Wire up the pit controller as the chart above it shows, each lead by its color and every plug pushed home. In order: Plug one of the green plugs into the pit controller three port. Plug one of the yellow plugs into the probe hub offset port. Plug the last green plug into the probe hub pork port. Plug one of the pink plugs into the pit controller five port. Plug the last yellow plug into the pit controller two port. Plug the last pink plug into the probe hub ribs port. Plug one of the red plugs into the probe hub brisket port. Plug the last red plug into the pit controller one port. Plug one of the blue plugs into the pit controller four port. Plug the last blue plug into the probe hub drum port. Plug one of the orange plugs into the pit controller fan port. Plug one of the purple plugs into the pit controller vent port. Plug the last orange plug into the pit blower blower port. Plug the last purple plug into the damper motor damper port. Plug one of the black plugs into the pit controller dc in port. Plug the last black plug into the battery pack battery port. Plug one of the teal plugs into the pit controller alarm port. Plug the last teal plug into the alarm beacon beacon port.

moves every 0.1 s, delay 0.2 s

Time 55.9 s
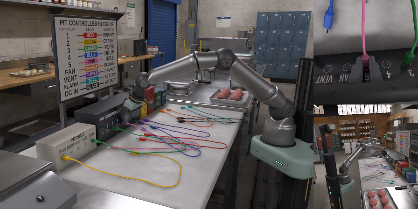C515 R459609564461591517460500408012e570532554

R495500502
R497500501
R499500501
R500500500
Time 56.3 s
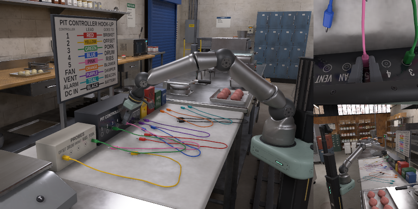C515 R459609564461591517460500408012e569533554

hold
hold
R500499500500500500515
hold
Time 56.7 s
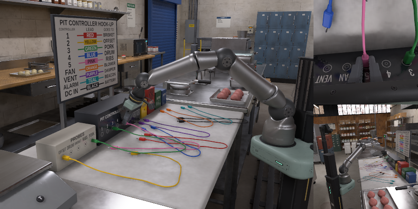C515 R459609564460590517460500408012e570532554

hold
R500500500
R501498500
R505490498
R509483493
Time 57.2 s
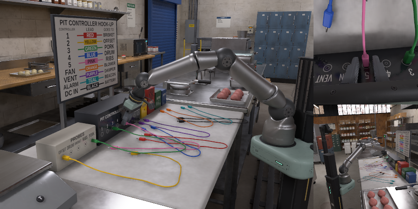C515 R459609564460590517460500408027e570532554

R512482480500497500500
R513485466500494500500
R513492455500492500500
R512498448500491500500
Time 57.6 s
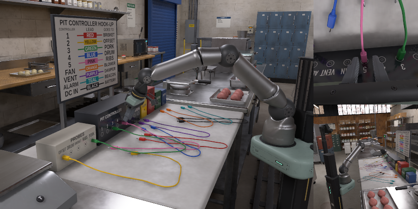C515 R463603560460590516462500407027e574527552

R512501446501491499500
R512501446501490499500e506497486
R512503447500490500500
R512504448499491500500
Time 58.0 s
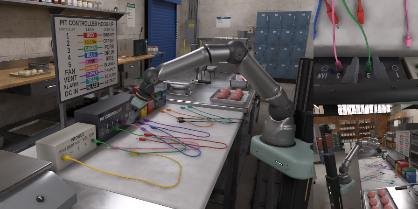C515 R468601538458590511475500403027e579524545

R513508447500491499500
R512511451500491499500
R510512460500493500500
R507509472500495500500
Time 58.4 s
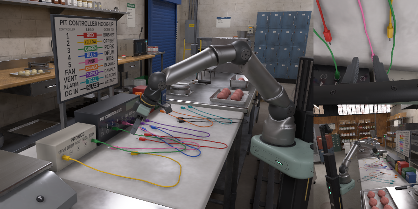C515 R474603514457590505489500401027e581524538

R503505486
hold
hold
hold
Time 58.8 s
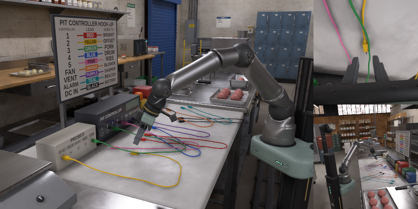C515 R477607501457590502497501400027e581526533

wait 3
R500500501
hold
hold
R498500500500499500479
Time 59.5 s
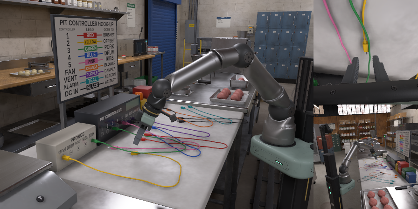C515 R477607501457590502497501400027e581526533

R488500503500498500500
R478502505499497499500
R481510505499497499500
R489518503500498500500
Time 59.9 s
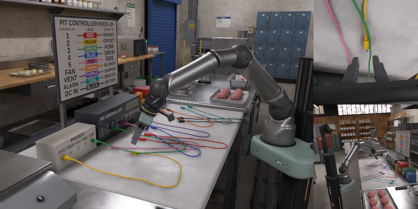C515 R473607502458591501499500400027e580527534

R495520499500499501500
R498518498
R501511495
R501504493500500500525
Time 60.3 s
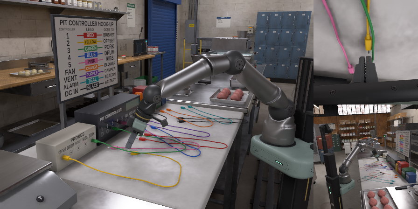C515 R469614503458591499502500400002e574533535

R500500495
hold
hold
hold
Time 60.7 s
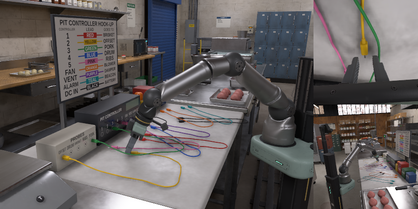C515 R469616501458591499502500400027e573535533

hold
R505502500
R510505500
R513503500
R513502500
R511501500
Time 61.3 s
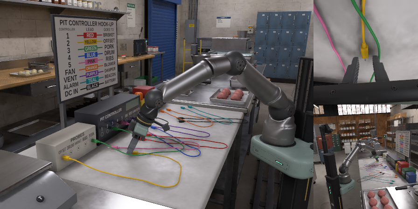C515 R471617501458591499501500400027e575533533

R508500500
hold
hold
R500500500500500500474
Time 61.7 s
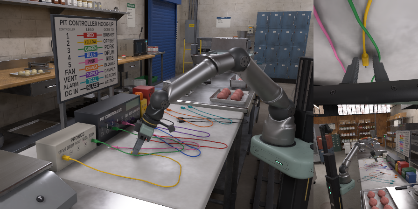C515 R476618501458591499502500400027e578529533

hold
R500500500
hold
hold
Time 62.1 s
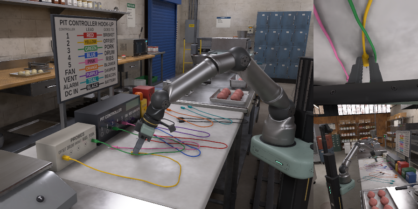C515 R476618501458591499502500400012e578529533

hold
R512499500
R522495501500501500500
R522483500
R513472501500502500500
R504462504500504500500
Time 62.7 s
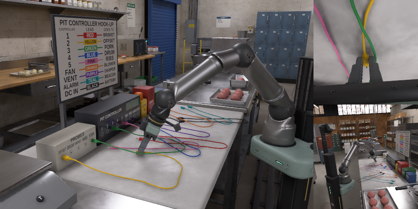C515 R482616501457590499501500400012e582525533

R494460509499506500500
R479477521498510500500
R468500532498513500500
R463511537498513501500
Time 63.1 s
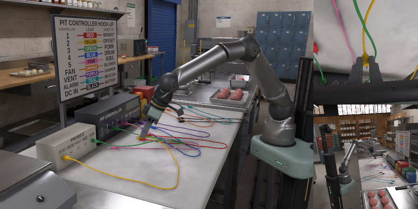C515 R482600504457590501493498400012e587519535

R464511538498513502500
R465511537498513502500
R468511533499513501500
R474508526499509501500
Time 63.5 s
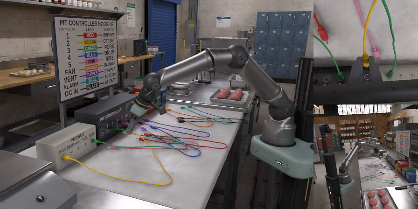C515 R466604521457590508473495404012e578527538

R479506518499506501500
R482504513
R485504508500501500500
R491502505
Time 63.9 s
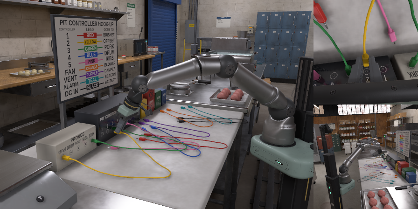C515 R455607531458590512461493408012e568538541

hold
hold
hold
hold
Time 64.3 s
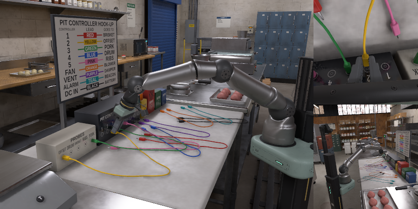C515 R452608533458590512460493408012e565543542

hold
hold
R500500499
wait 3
R498500500
R496500501
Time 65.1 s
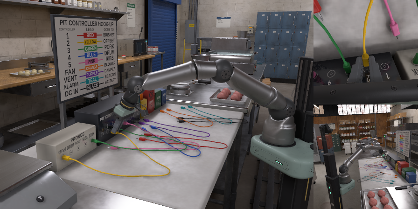C515 R452608533458590512460493408012e565543542

R496500502
R496500503
R496500502
R495500502
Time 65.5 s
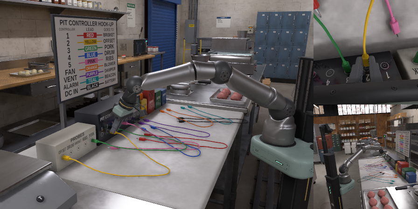C515 R451608533458590512460493408012e564544542

R494499502
R494499503
R494500503
R493500504
